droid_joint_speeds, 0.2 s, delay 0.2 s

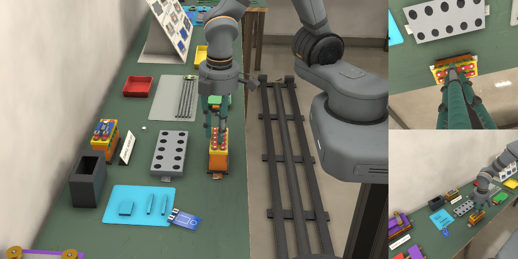R joints 55 -78 17 130 -9 38 -18, 401 -21 92, 0 1 -100, 50 -86 -1, 28. Torso joints 722. Base. Camera 388 1011 762, 6 -84 -54, -100 -7 0

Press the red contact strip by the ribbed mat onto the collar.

[-0.04, 0.08, 0.05, -0.10, -0.10, 0.06, 0.01, 0.78, 0.000, 0.000, 0.000, 0.00]
